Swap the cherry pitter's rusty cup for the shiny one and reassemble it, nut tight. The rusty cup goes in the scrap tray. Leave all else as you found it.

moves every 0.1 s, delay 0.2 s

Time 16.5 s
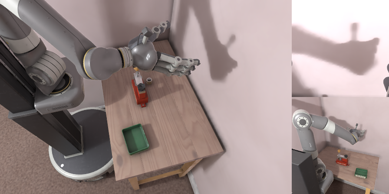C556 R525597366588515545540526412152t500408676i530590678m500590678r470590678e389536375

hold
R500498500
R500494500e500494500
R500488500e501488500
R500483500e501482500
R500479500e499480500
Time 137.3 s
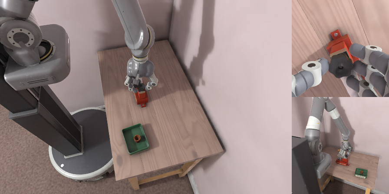C556 R494664375500600500401500516039t500469676i530523677m500531679r470523677e450510401

R500500501500446500500t500496500i500508501m500500499r500508501
R501500500500446500500t500502500i500502501m500495500r500502501
R500500499500447500500m500495500
R500499500501451500500r500498500
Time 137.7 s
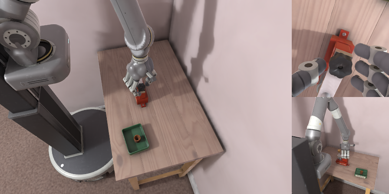C556 R494664375500600499420500439046t500464676i530531678m500534678r470531678e450508391

R500499500501463500500
R500500500500476500500
R500500500500488500500
R500500500
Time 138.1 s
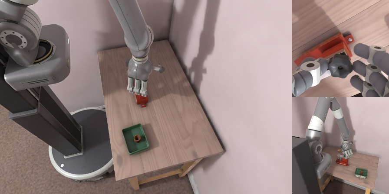C556 R494664375500600500473500404039t500468676i530529678m500530678r470529678e450506384

hold
Rt500505500i500496500m500495500r500496500
Ri500495500m500494500r500495500
Rt500502500i500495500m500498500r500495500
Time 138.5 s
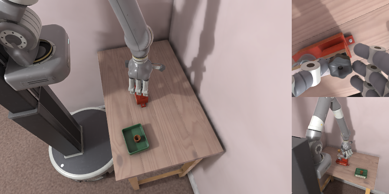C556 R494664375500600500480500402038t500468676i530529678m500530678r470529678e450506383

Rt500499500i500495500m500499499r500495500
Ri500495500r500495500
Ri500495500m500499499r500495500
Ri500495500r500495500
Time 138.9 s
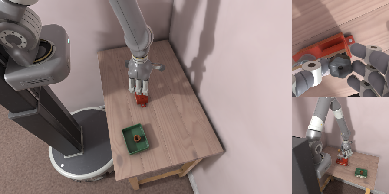C556 R494664375500600500479500402036t500469676i530523678m500529679r470523678e450506383

Ri500495500r500495500
Ri500495500r500495500
Ri500495500r500495500
Ri500495500r500495500
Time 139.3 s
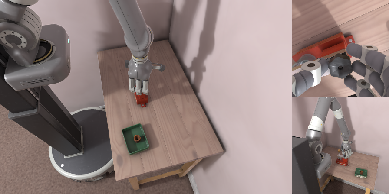C556 R494664375500600500479500402037t500469676i530517678m500529678r470517678e450506383

Ri500495500r500495500
Ri500495500r500495500
Ri500495500r500495500
Rt500507498i500498499m500497499r500498499
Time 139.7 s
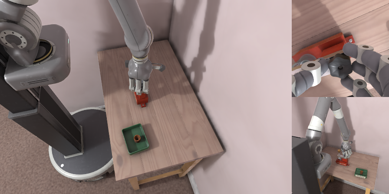C556 R494664375500600500479500402037t500469676i530512678m500529678r470512678e450506383

Rt500518494i500493496m500491497r500493496
Rt500528489i500489494m500485496r500489494
Rt500529488i500488494m500483495r500488494
R500499498500501500500t500528488m500480494e500499497
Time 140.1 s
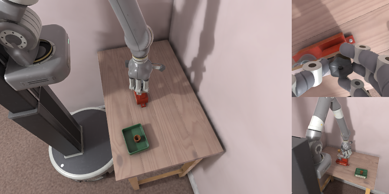C556 R494664375500600500479500402033t500472675i530506676m500529678r470506676e450506383

R499499497500509500500t500526489m500478494e500499499
R499499497500518500500i500498500m500477493r500498500
R499499497500529500500
R499499497500538500500
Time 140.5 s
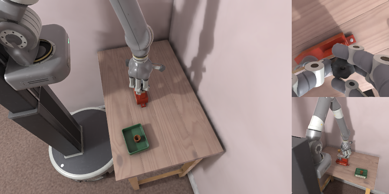C556 R494664376500600500471500404032t500475675i530496671m500531678r470496671e450506383

R499499497500538500500
R498499497501532500500
R498499497501520500500
hold
